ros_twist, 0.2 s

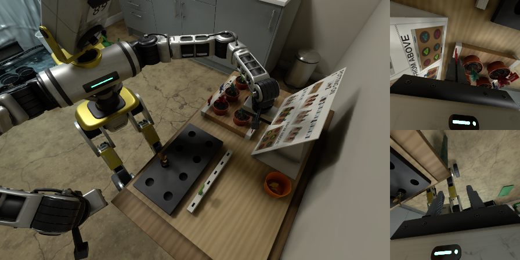R 403 -220 174, -34 2 -94, -6 -100 0, 54. L 488 402 148, -5 20 -98, -97 -26 0, 2. Base. Camera 702 -84 748, -46 38 -81, 64 77 0

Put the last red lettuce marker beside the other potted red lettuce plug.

right_twist: {linear: {x: 0.000, y: 0.000, z: 0.000}, angular: {x: 0.00, y: 0.00, z: 0.00}}
right_gripper: {position: 0.054}
left_twist: {linear: {x: 0.002, y: 0.243, z: 0.014}, angular: {x: 0.00, y: 0.00, z: 0.00}}
left_gripper: {position: 0.000}
cmd_vel: {linear: {x: 0.000, y: 0.000}, angular: {z: 0.00}}
